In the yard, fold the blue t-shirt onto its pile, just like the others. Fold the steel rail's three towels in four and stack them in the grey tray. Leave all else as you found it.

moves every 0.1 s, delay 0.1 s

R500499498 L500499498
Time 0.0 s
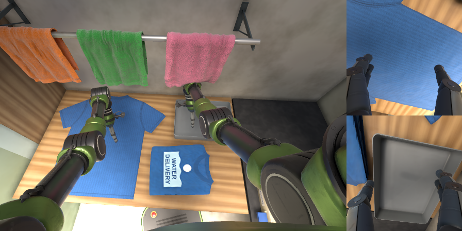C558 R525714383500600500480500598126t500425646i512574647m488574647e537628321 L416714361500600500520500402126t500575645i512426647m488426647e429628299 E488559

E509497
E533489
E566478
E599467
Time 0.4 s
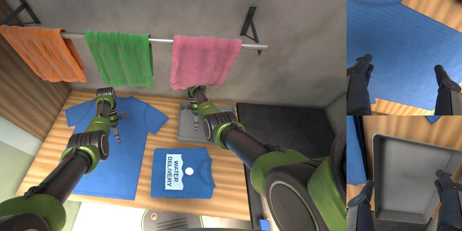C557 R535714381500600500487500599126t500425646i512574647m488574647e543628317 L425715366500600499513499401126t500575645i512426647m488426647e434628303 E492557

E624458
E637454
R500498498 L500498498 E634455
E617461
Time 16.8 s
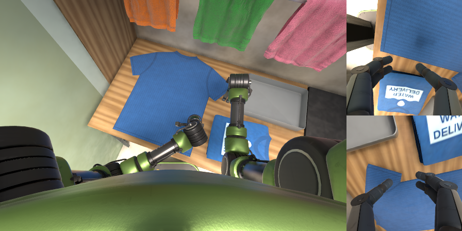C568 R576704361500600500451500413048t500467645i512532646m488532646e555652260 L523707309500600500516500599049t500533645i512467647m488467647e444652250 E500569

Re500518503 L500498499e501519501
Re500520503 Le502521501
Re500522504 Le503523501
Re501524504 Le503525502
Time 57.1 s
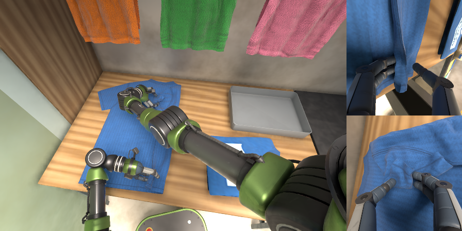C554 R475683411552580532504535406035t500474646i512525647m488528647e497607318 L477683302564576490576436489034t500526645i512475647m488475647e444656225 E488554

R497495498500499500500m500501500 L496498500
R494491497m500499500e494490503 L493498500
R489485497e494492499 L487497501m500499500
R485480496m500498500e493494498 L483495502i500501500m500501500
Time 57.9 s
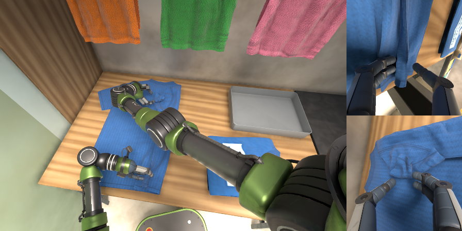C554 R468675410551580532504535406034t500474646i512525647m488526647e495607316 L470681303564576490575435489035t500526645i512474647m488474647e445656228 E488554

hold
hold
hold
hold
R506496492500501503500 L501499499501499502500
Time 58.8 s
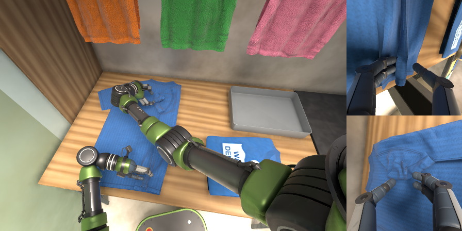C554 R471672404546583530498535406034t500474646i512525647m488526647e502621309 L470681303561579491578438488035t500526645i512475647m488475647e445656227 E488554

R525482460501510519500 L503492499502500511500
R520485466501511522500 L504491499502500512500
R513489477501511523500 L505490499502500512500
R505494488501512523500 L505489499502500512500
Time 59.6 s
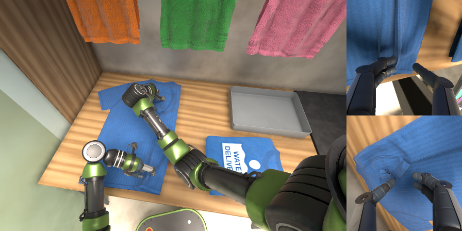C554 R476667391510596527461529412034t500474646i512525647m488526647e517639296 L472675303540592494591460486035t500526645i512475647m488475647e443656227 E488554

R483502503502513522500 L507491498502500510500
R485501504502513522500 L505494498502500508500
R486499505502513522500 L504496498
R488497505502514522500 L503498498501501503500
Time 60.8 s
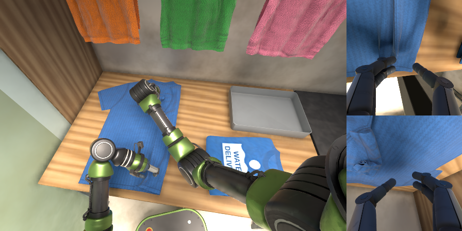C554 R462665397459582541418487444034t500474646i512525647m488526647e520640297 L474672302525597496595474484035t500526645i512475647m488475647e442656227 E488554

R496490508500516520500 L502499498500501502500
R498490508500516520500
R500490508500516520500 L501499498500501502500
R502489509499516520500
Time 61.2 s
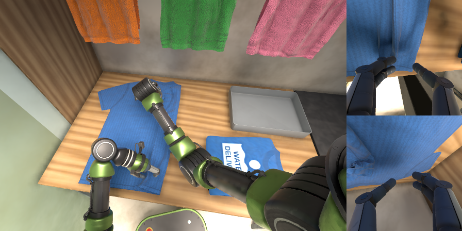C554 R460662400450572549414468459034t500474646i512525647m488526647e520640298 L474672302524597496596476483035t500526645i512475647m488475647e442656228 E488554

R503489509499517520500 L502499498501501502500
R503489509499517520500
R503489509499517519500 L502499498501501502500
R503489509498517519500
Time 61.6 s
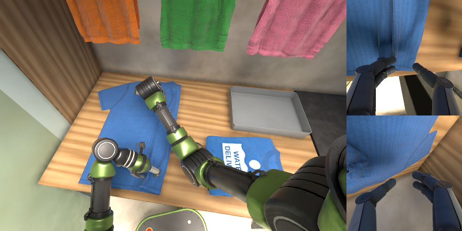C554 R461658404446560559417449476034t500474646i512525647m488526647e522641298 L475672302522598497596478482035t500526645i512475647m488475647e442656228 E488554

R503490509498517519500 L501499498500501502500
R505490509497518519500 L501499498
R507490509497518518500 L502499498501501502500
R509490508497518518500
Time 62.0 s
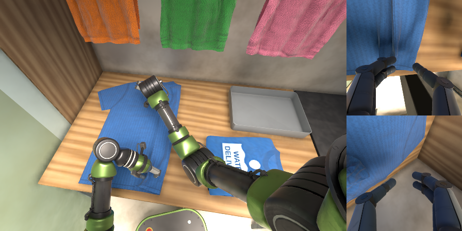C554 R462655407446550568427432493034t500474646i512525647m488526647e523641298 L475672301520598497596480481035t500526645i512475647m488475647e442656228 E488554

R510491508497518518500 L502499498501501502500
R511492507497518518500
R512493507496518518500 L501499498500502502500
R513494507496518517500 L501500498
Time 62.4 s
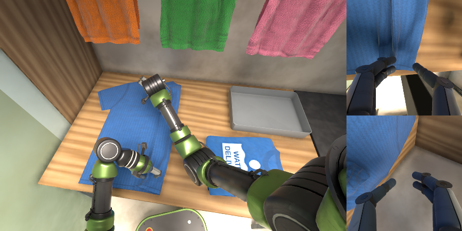C554 R465652410452542577442419508034t500474646i512525647m488526647e524641299 L475672301518598497596482480035t500526645i512475647m488475647e442656228 E488554

R514495506495518517500 L501500498
R514495505495518517500 L501500498501501502500
R515495505495519517500 L501499498
R515496504495519517500 L501499498501501502500
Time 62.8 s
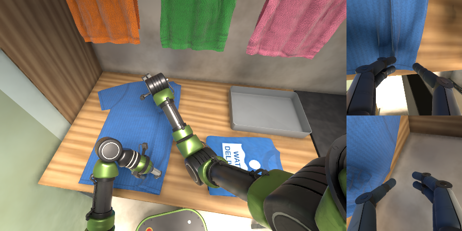C554 R469650413460538584462410523034t500474646i512525647m488526647e525641299 L475672301516599497596484478035t500526645i512475647m488475647e442656228 E488554

R516497503495519517500 L501499498
R516499502494519516500 L501499498500501502500
R516500501493519516500 L502499498500501502500
R516500501493519516500 L502499498500501502500
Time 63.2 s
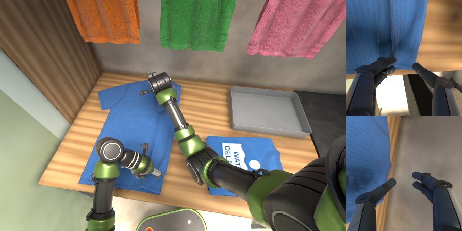C554 R475650414472537589485407534034t500474646i512525647m488526647e527641299 L475672300514599498596486477035t500526645i512475647m488475647e442656228 E488554

R517501501493519516500 L502499498501501502500
R517501500493519516500 L501499498
R517502498493519516500 L501500498501501502500
R516502497492519515500 L501500498
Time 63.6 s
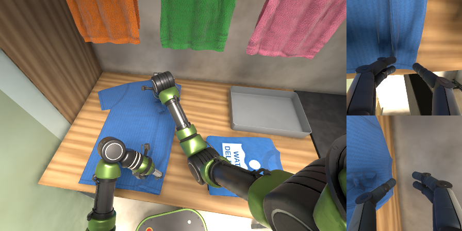C554 R480650415485540590510410542034t500474646i512525647m488526647e528642299 L476672300512599498596488476035t500526645i512475647m488475647e442656228 E488554

R516503496492519515500 L502500498
R515504495491519515500 L502499497500501501500
R515505494491519515500 L502500497501501502500
R515506493491519515500
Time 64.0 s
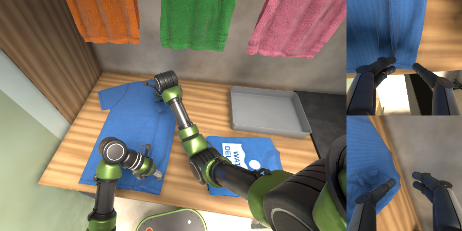C554 R485652413496547588534418545034t500474646i512525647m488526647e529642299 L476672299511599498596489475035t500526645i512475647m488475647e441656228 E488554

R515506492491519514500 L502500498501501502500
R514506491490519514500
R512507490489518514500
R512508489489518514500 L501499499
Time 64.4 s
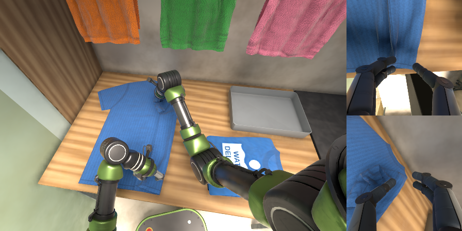C554 R490654411507556583556430543034t500474646i512525647m488526647e530642300 L476672299509600499596491474035t500526645i512475647m488475647e441656228 E488554

R511508488489519514500 L501499498500500501500
R511508487488519513500 L502500498
R509507486488519513500 L502500498501501502500
R508507485488518513500 L502500498
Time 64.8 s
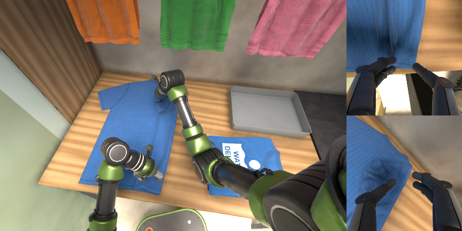C554 R494657407513567573575445538034t500474646i512525647m488526647e531642300 L477672299508600499596492474035t500526645i512475647m488475647e441656228 E488554

R507507484488518513500 L502500498501501502500
R507507482487518513500 L502500497
R506506482486518513500 L502500497501501502500
R505506481486518512500
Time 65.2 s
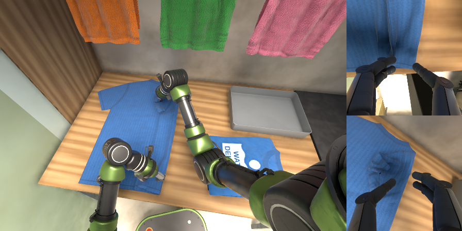C554 R496660402516579560588461527034t500474646i512525647m488526647e532643300 L477672298506600500596494473035t500526645i512475647m488475647e441656228 E488554

R503505481486518512500
R502504480486518512500
R501503480485518512500 L501499499500500501500
R500502479485517511500 L501500498
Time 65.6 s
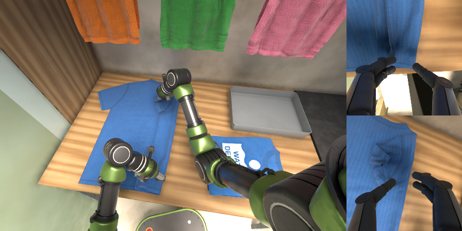C554 R497662395515589543597478513034t500474646i512525647m488526647e534643300 L477672298505600501596495472035t500526645i512475647m488475647e441656227 E488554

R499501478484517511500 L502500498501501502500
R499501479486516510500
R499501482488513509500 L502500498
R499500487491509506500 L501499498500500501500
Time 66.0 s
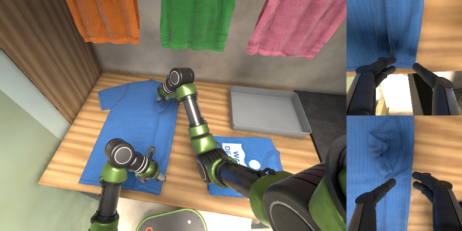C554 R497663388510596525600490497034t500474646i512525647m488526647e535643300 L478672298503600501596497472035t500526645i512475647m488475647e441656227 E488554

R500499492495505504500
R500499496
hold
hold
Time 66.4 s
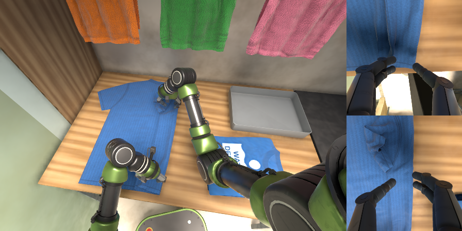C554 R496663386507598519600495492034t500474646i512525647m488526647e535643299 L478672298502600501596498472035t500526645i512475647m488475647e441656227 E488554

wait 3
R499500500
hold
hold
R500499499
hold
hold
B502503502
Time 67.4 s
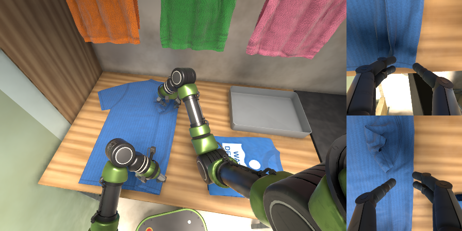C554 R496663386507598519600495492034t500474646i512525647m488526647e535643300 L478672298503600501596498472035t500526645i512475647m488475647e441656228 E488554

B507510506
B515521512
B523532518
B529541524
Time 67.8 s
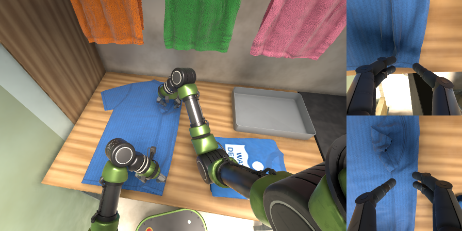C554 R495663387506598519600496492034t500474646i512525647m488526647e533643301 L477672298502600501596499472035t500526645i512475647m488475647e438656229 E488554

B533548528
B536552530
B536552530
B534550529
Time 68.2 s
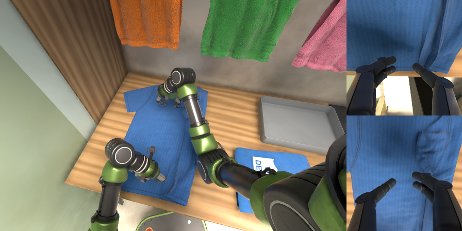C554 R496663386507598519600495492034t500474646i512525647m488526647e535643299 L478672298503600501596498472035t500526645i512475647m488475647e441656227 E488554

B531545527
B527538523
B521529517
B513519511
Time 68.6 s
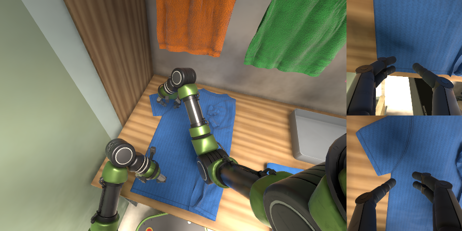C554 R497663386507598519600494492034t500474646i512525647m488526647e537643299 L479672297503600501596497472035t500526645i512475647m488475647e442656227 E488554

hold
hold
hold
hold
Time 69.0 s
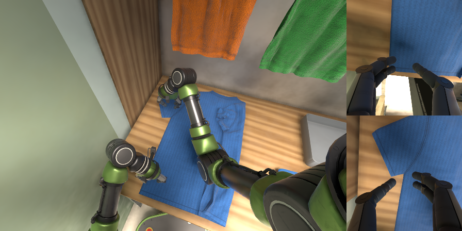C554 R497663386507598519600495492034t500474646i512525647m488526647e537644299 L479672297503600501596498472035t500526645i512475647m488475647e442656227 E488554

L498501501
hold
hold
hold
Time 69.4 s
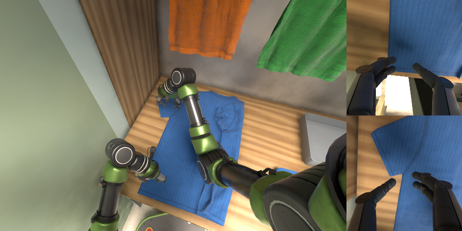C554 R496663386507598519600495492034t500474646i512525647m488526647e535643300 L478672298503600501596498472035t500526645i512475647m488475647e441656227 E488554

hold
hold
hold
hold
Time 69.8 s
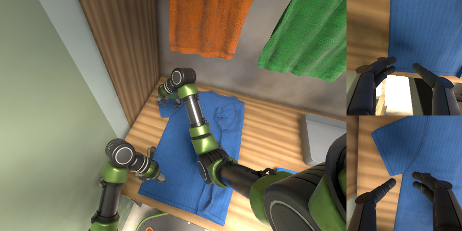C554 R496663386507598519600495492034t500474646i512525647m488526647e535643300 L478672298502600501596498472035t500526645i512475647m488475647e440656228 E488554

hold
R498501505 L499501498
R496504512 L499502497
R493507522499500500500 L497505496
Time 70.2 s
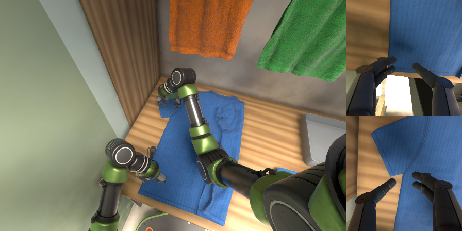C554 R496663386507598519600495492034t500474646i512525647m488526647e535643300 L478672298503600501596498472035t500526645i512475647m488475647e441656227 E488554

R491510529498500501500 L496507496499500500500
R490512534498500501500 L495509496
R489514535498500501500 L495509495499501500500
R489515535498500501500 L495509495
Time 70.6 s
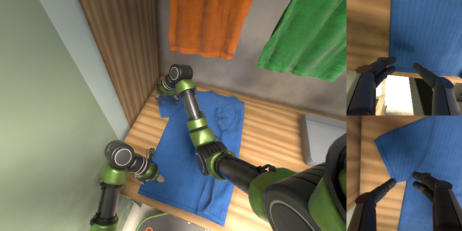C554 R493666395506598517600495492034t500474646i512525647m488526647e533639306 L477674297503600500596498472035t500526645i512475647m488475647e440656226 E488554

R489516535498500501500 L494510494499501500500
R489518534497500501500 L494511495
R489520533496500501500 L494512495500500501500
R489523531494500502500 L494513495501500502500
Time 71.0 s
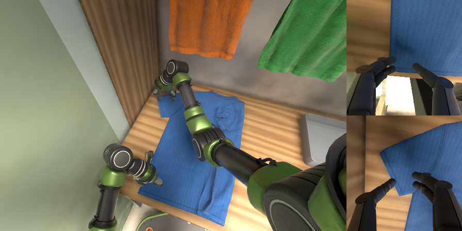C554 R490672406505599514600496492034t500474646i512525647m488526647e531631316 L475677295503600499596497471035t500526645i512475647m488475647e440655223 E488554

R490524529493500502500 L495513495501500503500
R493523522493500502500 L496512495501500503500
R495520515494500502500 L497510496501500503500
R498513506496500501500
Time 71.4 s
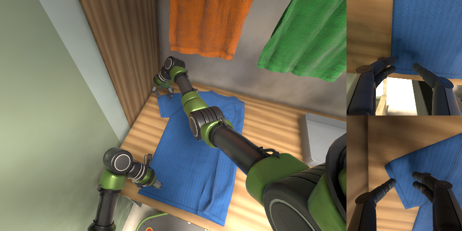C554 R486680416504600506600497492034t500474646i512525647m488526647e528615329 L473682294500600500596500471035t500526645i512475647m488475647e439655219 E488554

R500506501 L499503498
hold
hold
hold
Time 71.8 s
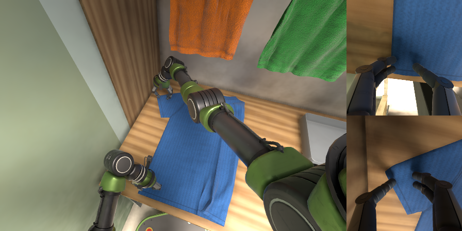C554 R486683418503600503600497493034t500474646i512525647m488526647e526604335 L472683293498600501596502471035t500526645i512475647m488475647e439655218 E488554

hold
R498502498 L499502499
R497504497e494464514 L498504498
Re494463514 L497507497
L497508497
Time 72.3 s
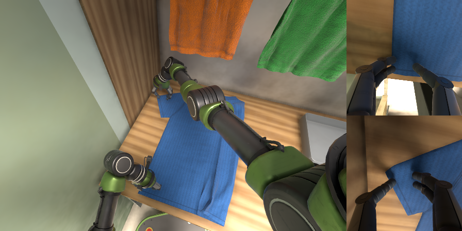C554 R485684419503600503600497493034t500474646i512525647m488526647e525600337 L472684293498600501596502471035t500526645i512475647m488475647e439655218 E488554

hold
hold
L500501499
hold
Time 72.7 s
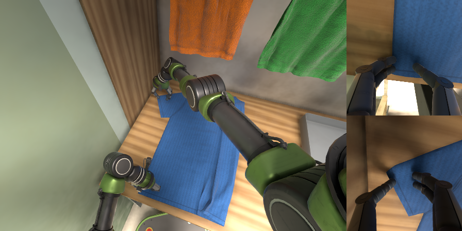C554 R485685418503600503600497493034t500474646i512525647m488526647e525593340 L471686293498600501596502471035t500526645i512475647m488475647e439654216 E488554

hold
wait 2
R502503496t500501500i500499500m500499500 L501503499m500501500
R502504496t500504499i500496499m500496499 L502505499t500496499i500503499m500504499
R502504496t500501500i500499500m500499500 L502506499t500498500i500502500m500502500
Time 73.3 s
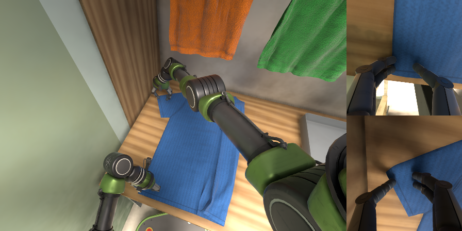C554 R485685418503600503600497493033t500474645i512525647m488525647e525594339 L471687293498600501596502471034t500526645i512475647m488475647e439654216 E488554

Rm500499500 Lt500497499i500502499m500503499
Lt500495499i500504499m500505499
Lt500495499i500504499
L500502499
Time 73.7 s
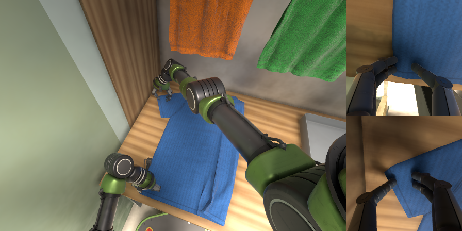C554 R485686418503600503600497493031t500475645i512524647m488524647e525596339 L472688293499600501596502471026t500522644i512478646m488479646e438654216 E488554

Lt500499500
Li500500501
Lt500501501m500500501
Lm500499501
Lt500502501
R500499499500501500500e501507496
R500499499501503500500e503532485 L500503499
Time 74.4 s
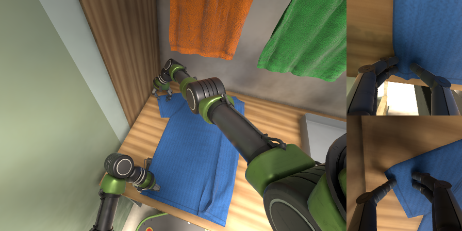C554 R485686418503600503600497493031t500475645i512524647m488524647e525596339 L472687293498600501596502471023t500520644i512480646m488481646e438654216 E488554

R500500498503506500500
R500501497504508500500 Li500499501
R500503497505509500500
R500503498504508500500
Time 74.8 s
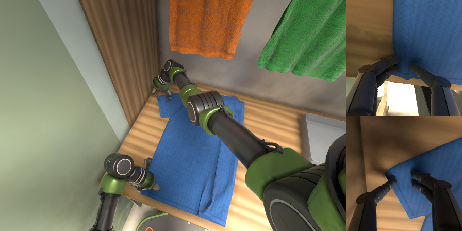C554 R485686418503600505599498487031t500475645i512524647m488524647e526608333 L472687293499600501596502471023t500521644i512480646m488481646e438654216 E488554

L500504499
L500504499499501500500
hold
hold
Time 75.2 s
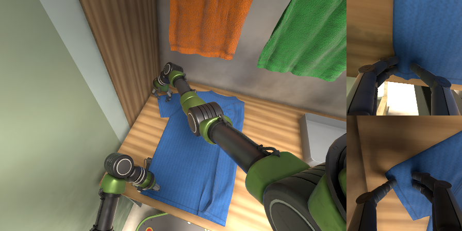C554 R485687418503600508598498481031t500475645i512524647m488524647e527614330 L472687293498600501596502471023t500521644i512480646m488481646e438654216 E488554

hold
R501503498t500503500i500497500m500497500 L501504498
R502503498t500505499i500495499m500496499 L502504498t500499500i500501500m500501500
R503503498t500513496i500489497m500489497 L503504498t500495499i500504499m500504499
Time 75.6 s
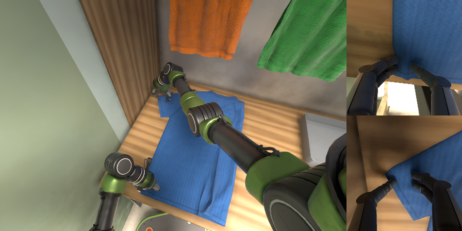C554 R485687418504600508598498480029t500477645i512522647m488523647e527614330 L472687293498600501595502470023t500521644i512480646m488481646e439654217 E488554

R503503498t500520492i500483494m500483495 L503504498t500490497i500509498m500508498
R503502498t500520492i500484494m500483495 L503504498t500484494i500514496m500513496
R503501499t500514494i500488496m500487496 L503504498t500483493i500514495m500514495
R503499499t500507498m500492498 L503503498i500511496m500511496
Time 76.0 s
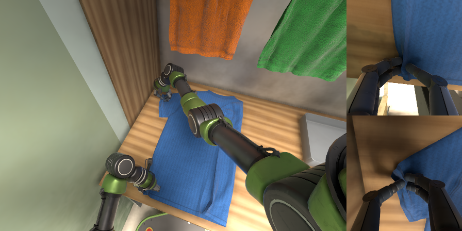C554 R486688418504600508598498480000t500494639i512508642m488509642e527615329 L473688293498600501595502470002t500509641i512490643m488490643e438654216 E488554

R503499499t500507498i500492498m500492498 L503501498t500490496i500509497m500509497
R504499498t500509496i500490497m500491497 L503501498m500510497
R505500498t500510496m500491497 L504501498t500489495i500510497
R505500498t500511495i500489496m500490497 L504502498m500511497
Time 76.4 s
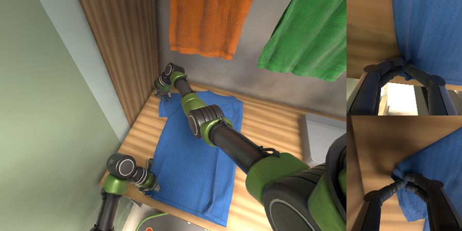C554 R487687418504600508598498480000t500494640i512508644m488507643e528616328 L473688292498600500595502470000t500507641i512491643m488491643e438654216 E488554

R504500498t500512495 L504502497t500489495m500511496
R503500498i500488495m500490496 L503502498i500510496
Rt500513494m500490496 Lt500488495i500511496
Lm500511496
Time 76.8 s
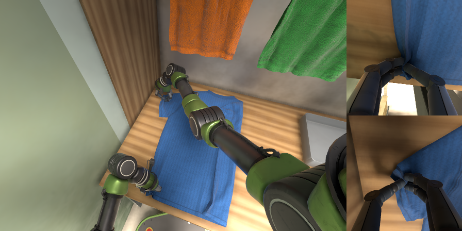C554 R488687417504600508598498481000t500494641i512507644m488506644e528617328 L474688292498600500595502470000t500507641i512491643m488492643e438654216 E488554

Rm500489495
Rt500513493i500487494 Lt500487494m500512495
Li500512495
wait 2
R501495499502501500500 L501501499
R502489499503501499500 L501500499
R504480498505502499500 L501497499
R506473497506502498500 L502494499500500499500m500513495
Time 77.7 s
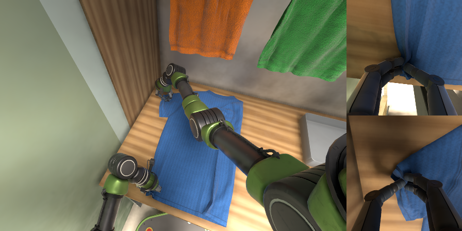C554 R488686417504599509598498480000t500494641i512507644m488506644e529619326 L475688292498600500595502470000t500506641i512491644m488492644e438654216 E488554

R509469495507502498500 L502491499
R511468494508502498500 L502489499i500512495
R514470492509503499500 L502489499t500487493
R517472492511504500500 L504489498500500501500
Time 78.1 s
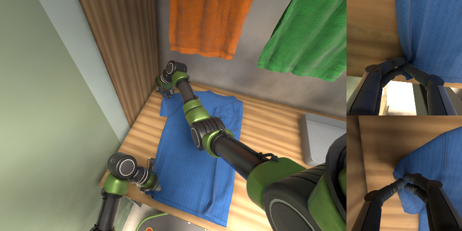C554 R491678416506598516597498478000t500494641i512507644m488506644e530626321 L475685292499600500595501470000t500506641i512493644m488493644e438654217 E488554

R520475490511505501500 L505489498
R523476490511505502500 L507489497501500502500
R525479489510504502500 L507490496501500502500
R526481488510504502500 L508490496501500503500
